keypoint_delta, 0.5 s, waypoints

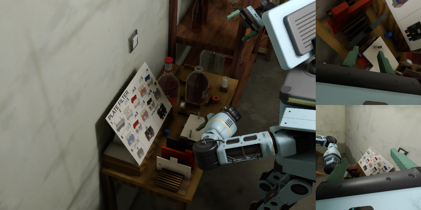R 349 966 1454, -81 7 -59, -56 -43 71, 110. L 202 1402 1201, -57 81 14, -22 -32 92, 50. Base. Camera 1544, 0 71 71, 100 0 0

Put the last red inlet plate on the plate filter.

R500500500 L428468444554539493613534522
